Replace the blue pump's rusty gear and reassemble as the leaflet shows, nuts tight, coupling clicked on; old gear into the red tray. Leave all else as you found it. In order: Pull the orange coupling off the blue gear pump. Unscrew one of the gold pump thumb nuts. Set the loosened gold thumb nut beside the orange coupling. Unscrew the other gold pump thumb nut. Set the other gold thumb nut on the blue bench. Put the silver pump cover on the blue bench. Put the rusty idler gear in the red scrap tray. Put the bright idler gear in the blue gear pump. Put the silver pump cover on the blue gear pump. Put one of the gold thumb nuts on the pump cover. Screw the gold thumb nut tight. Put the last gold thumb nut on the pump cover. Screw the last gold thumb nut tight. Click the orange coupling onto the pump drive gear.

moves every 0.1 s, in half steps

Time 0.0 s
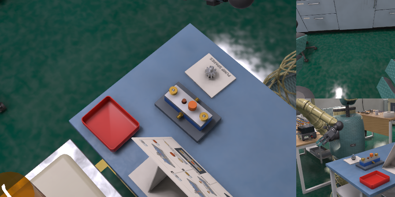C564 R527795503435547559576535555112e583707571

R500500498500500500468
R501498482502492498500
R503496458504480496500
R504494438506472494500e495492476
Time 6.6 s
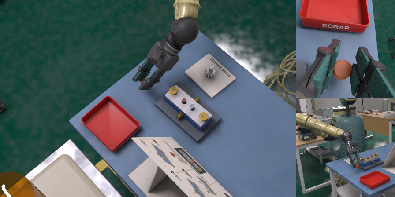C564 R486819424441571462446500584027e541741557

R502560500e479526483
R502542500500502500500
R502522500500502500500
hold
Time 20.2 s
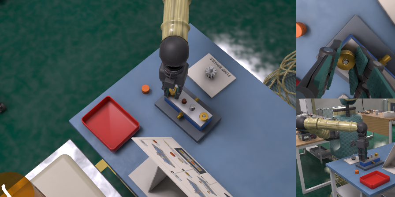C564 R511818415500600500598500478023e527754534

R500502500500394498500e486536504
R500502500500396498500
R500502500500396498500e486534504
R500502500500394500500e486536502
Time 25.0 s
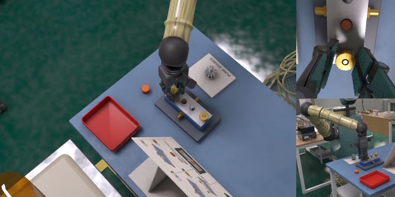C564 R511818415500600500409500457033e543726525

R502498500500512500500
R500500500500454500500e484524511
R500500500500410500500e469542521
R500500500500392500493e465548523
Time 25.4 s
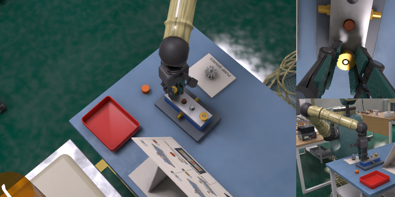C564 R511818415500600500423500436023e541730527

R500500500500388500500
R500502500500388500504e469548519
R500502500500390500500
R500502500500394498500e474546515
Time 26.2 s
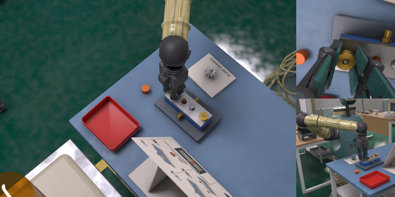C564 R511818415500600500569500427023e530748533

R500502500498396500500e482536507
R500502500500396500500e482540507
R500502500500396500500
R500502500500396498500e486534506
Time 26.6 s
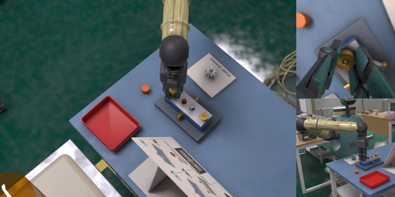C564 R511818415500600500600500497023e527755534

R500502500500394498500e484538503
R502502500498396500500
R502502500498396500500e488532504
R502502500500396498500
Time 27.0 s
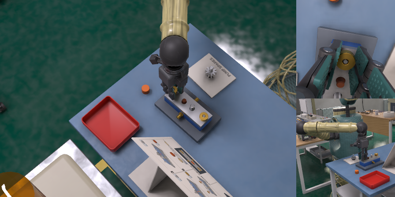C564 R511818415500600500572500570023e524762535

R502502500500396500500e488532498
R502502500500396500500
R502502500500396498500e490528498
R502502500500396500500e490530498
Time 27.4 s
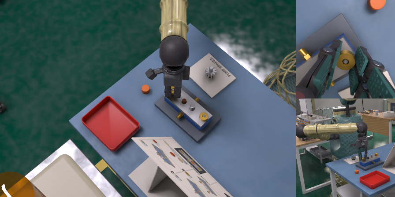C564 R511818415500600500501500600023e522768534

R502502500500396500500
R502502500500408498500e492524496
R502502500500446498500
hold
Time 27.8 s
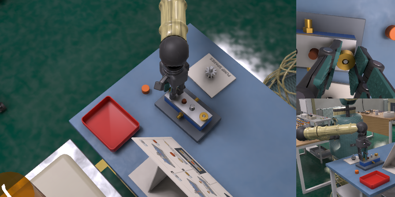C564 R511818415500600500442500582023e520773534

hold
R500500500500500500500
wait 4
R500500500500500500510
R500502500500506500500
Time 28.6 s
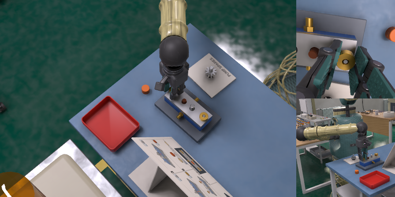C564 R511818415500600500441500581025e520773534

R500502498500542500500
R502500498500582500500e506480500
R502498500500602500500e506480500
R500498500500604500500e506480498
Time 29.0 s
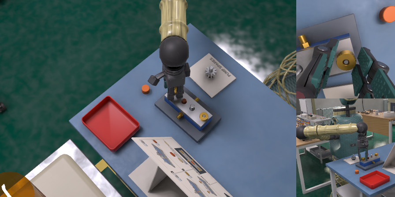C564 R511818415500600500489500599033e521769534

R500500500500604500500
R502498498500604500500e510472500
R502498500500604500500e508476498
R500500500500606500500
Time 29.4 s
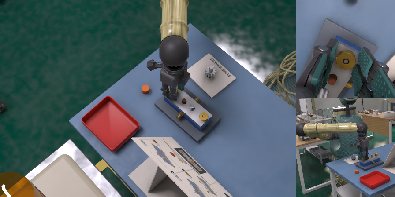C564 R511818415500600500563500578033e523764535

R500500500502604500500e510472498
R500498500502604500500
R500500500500604500500e512472498
R500498500500604500500e512472498
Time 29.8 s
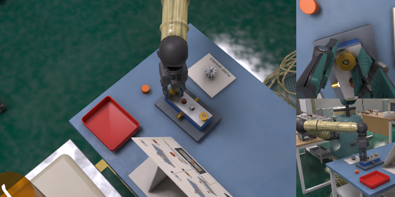C564 R511818415500600500600500510033e526757534

R502498500500604500500e512472496
R500498498500604500500
R500500500500604500500e516466495
R500498500500604500500e516466495
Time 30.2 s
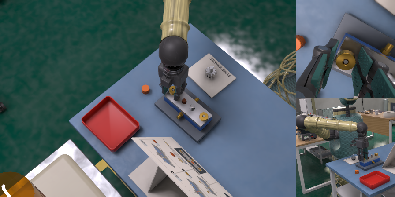C564 R511818415500600500577500436033e529750533

R500498500500604500500e518464493
R502498500500604500500e518464491
R502498500502604500500e520464491
R500500500500608500500
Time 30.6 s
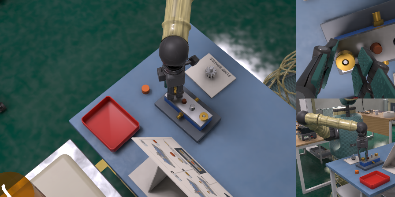C564 R511818415500600500508500400033e533742531

R500500498500608500500e524458487
R500496500500608500500e524458485
R500498500500610500500e529456483
R502498500502610500500e531454479
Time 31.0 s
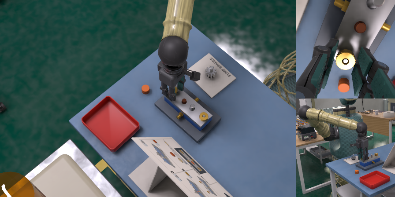C564 R510818415500600500432500427033e539732528

R502498500502600500483
R500498498500560502500
R500500500500510502500e502500500
R500500500500452500500
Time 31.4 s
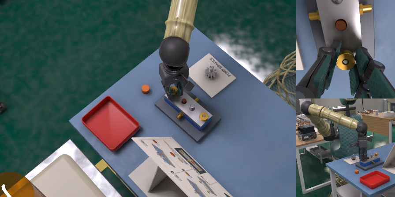C564 R511818415499600500406500465025e543726525

R500500500500410498500e469542521
R500500500500392500500e463550525
R500500500498388500500
R500500500498388498500e471548519
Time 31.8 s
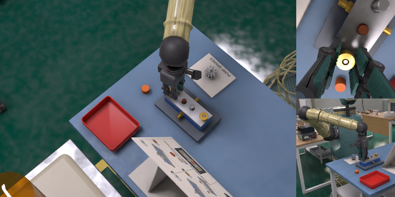C564 R511818415500600500456500410024e537735529

R500500500500390500500e472550515
R500500500500394500500
R500500500500396500500e478542511
R500500500500396500500
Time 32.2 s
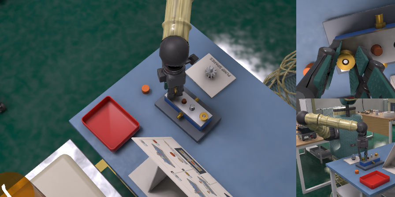C564 R511818415499600500535500406024e532745532

R500500500500396498500e480540507
R500500500500394500500
R500500500500396500500e482538507
R500500500500396498500
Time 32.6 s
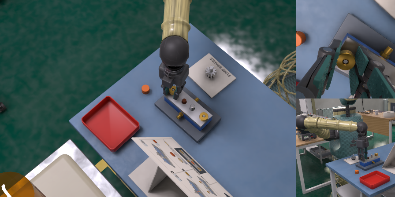C564 R511818415500600500591501459024e528753534

R500500500500396498500e484536503
R500502500498396500500
R500502500498396498500e486534504
R500502500500396500500e486534502
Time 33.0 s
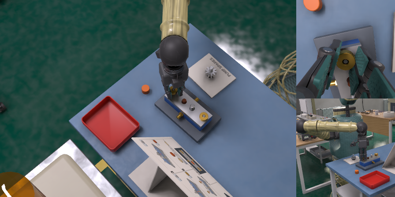C564 R511818415500600500596500527024e525760534

R500502498500396500500
R500502498500396500500e490530500
R500502498500396500500
R500502500500394500500e490530500
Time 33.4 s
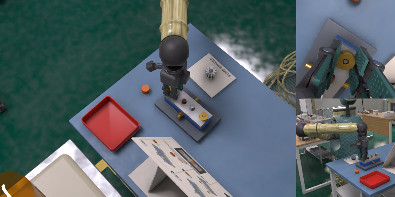C564 R510817415500600500540500592024e523766534

R502502500500396500500
R500502500500396500500e490528498
R500500498500396500500
R500500498500408498500e492524496
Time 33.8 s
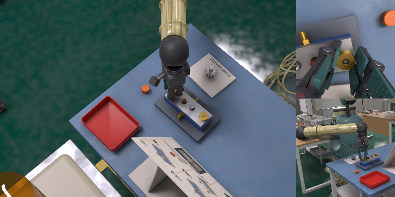C564 R510817415500600500462500593024e521771534

R502498498500448500500
R502496500
R502496500500498500500
hold
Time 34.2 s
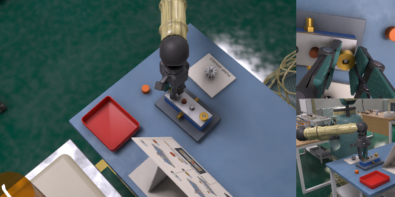C564 R511817415500600500442500581024e520773534

hold
R500482500
R500466500500506500500
R498464506500528500500
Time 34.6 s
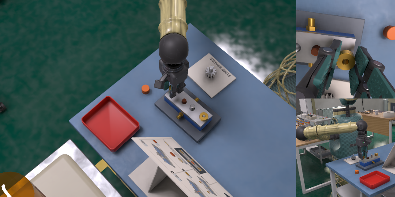C564 R510814415500600500443500582024e521771534

R492472516500552500500e508482514
R485482532500574500500e509486528
R479488545500588500500e513484540
R476494551500592500500e517480547
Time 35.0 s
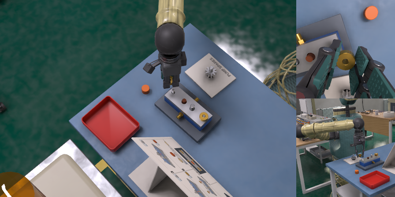C564 R507809421500600500492500600024e523767540

R476502551502592500500e515486544
R479510545502592500500e513492538
R483520537502592500500e511494534
R487530528500592500500e509494526
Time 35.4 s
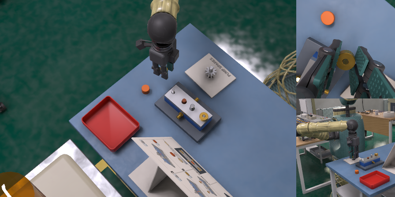C564 R503812431500600500558500581024e526765549

R491538520500594500500e507496520
R496548512502594500500e504502512
R498556506502592500500e500504506
R500560502500588500500e500502502
